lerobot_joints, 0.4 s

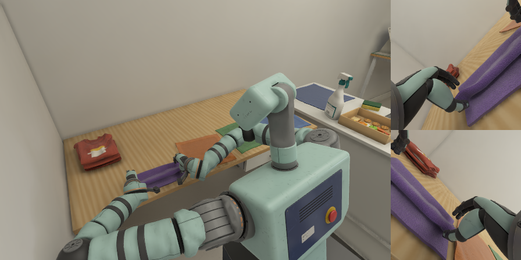R joints 94 15 -83 98 57 -127 148, 547 97 817, 48 -3 -88, 88 -5 48, 38, tips 13 14 105, 17 64 105, 4 65 105. L joints 44 89 -47 125 18 -47 100, 570 303 818, 47 -6 -88, -87 11 -48, 38, tips 13 -14 104, 18 -65 105, 4 -64 105. Torso joints 130. Base. Camera -162 439 1523, 71 -44 -55, -55 -83 -4
{"right_j1.pos": 94.2, "right_j2.pos": 15.3, "right_j3.pos": -82.8, "right_j4.pos": 97.8, "right_j5.pos": 57.3, "right_j6.pos": -126.8, "right_j7.pos": 148.3, "right_grip.pos": 47, "right_thumb_x.pos": 12.9, "right_thumb_y.pos": 14.0, "right_thumb_z.pos": 104.7, "right_index_x.pos": 17.5, "right_index_y.pos": 64.3, "right_index_z.pos": 104.9, "right_middle_x.pos": 3.5, "right_middle_y.pos": 64.6, "right_middle_z.pos": 105.4, "left_j1.pos": 44.3, "left_j2.pos": 88.6, "left_j3.pos": -47.0, "left_j4.pos": 124.7, "left_j5.pos": 17.6, "left_j6.pos": -47.3, "left_j7.pos": 100.4, "left_grip.pos": 47, "left_thumb_x.pos": 12.9, "left_thumb_y.pos": -13.9, "left_thumb_z.pos": 104.5, "left_index_x.pos": 17.6, "left_index_y.pos": -64.5, "left_index_z.pos": 105.3, "left_middle_x.pos": 3.7, "left_middle_y.pos": -64.4, "left_middle_z.pos": 105.2, "t1.pos": 130.0, "forward.pos": 0.0, "left.pos": 0.0, "turn_left.pos": 0.0}

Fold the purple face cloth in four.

{"right_j1.pos": 94.7, "right_j2.pos": 16.0, "right_j3.pos": -76.7, "right_j4.pos": 99.7, "right_j5.pos": 66.0, "right_j6.pos": -129.7, "right_j7.pos": 146.5, "right_grip.pos": 47, "right_thumb_x.pos": 12.8, "right_thumb_y.pos": 14.1, "right_thumb_z.pos": 104.7, "right_index_x.pos": 17.4, "right_index_y.pos": 64.2, "right_index_z.pos": 104.9, "right_middle_x.pos": 3.6, "right_middle_y.pos": 64.8, "right_middle_z.pos": 105.4, "left_j1.pos": 52.4, "left_j2.pos": 92.3, "left_j3.pos": -50.0, "left_j4.pos": 126.7, "left_j5.pos": 35.3, "left_j6.pos": -49.0, "left_j7.pos": 91.9, "left_grip.pos": 47, "left_thumb_x.pos": 12.8, "left_thumb_y.pos": -14.1, "left_thumb_z.pos": 104.5, "left_index_x.pos": 17.6, "left_index_y.pos": -64.5, "left_index_z.pos": 105.3, "left_middle_x.pos": 3.7, "left_middle_y.pos": -64.3, "left_middle_z.pos": 105.2, "t1.pos": 130.1, "forward.pos": 0.0, "left.pos": 0.0, "turn_left.pos": 0.0}
